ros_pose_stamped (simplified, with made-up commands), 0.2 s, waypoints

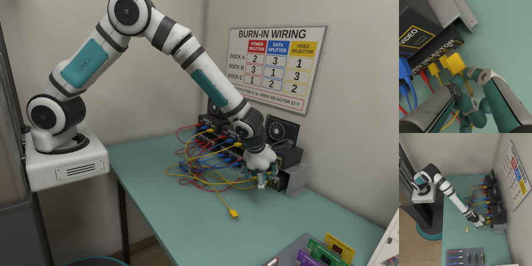R 619 -345 890, 51 0 -86, -86 -1 -51, 39, tips 0 28 100, 9 -5 148, 16 22 108, -16 22 108, -8 -5 148. Base. Camera 16 -758 1305, 56 75 -36, 81 -58 6
pose: {position: {x: 0.6193, y: -0.3451, z: 0.8903}, orientation: {x: -0.685, y: 0.678, z: -0.188, w: 0.188}}
gripper: {position: 0.0389}
thumb: {thumb_x: 0.0000, thumb_y: 0.0282, thumb_z: 0.0997}
index: {index_x: 0.0091, index_y: -0.0053, index_z: 0.1480}
middle: {middle_x: 0.0158, middle_y: 0.0221, middle_z: 0.1082}
ring: {ring_x: -0.0157, ring_y: 0.0220, ring_z: 0.1081}
little: {little_x: -0.0080, little_y: -0.0051, little_z: 0.1476}
base: {forward: 0.0000, left: 0.0000, turn_left: 0.000}

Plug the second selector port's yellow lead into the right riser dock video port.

pose: {position: {x: 0.6251, y: -0.3379, z: 0.9071}, orientation: {x: -0.687, y: 0.679, z: -0.182, w: 0.185}}
gripper: {position: 0.0384}
thumb: {thumb_x: 0.0000, thumb_y: 0.0278, thumb_z: 0.0998}
index: {index_x: -0.0120, index_y: -0.0029, index_z: 0.1345}
middle: {middle_x: 0.0157, middle_y: 0.0221, middle_z: 0.1082}
ring: {ring_x: -0.0160, ring_y: 0.0216, ring_z: 0.1082}
little: {little_x: 0.0116, little_y: -0.0037, little_z: 0.1353}
base: {forward: 0.0001, left: 0.0000, turn_left: 0.000}
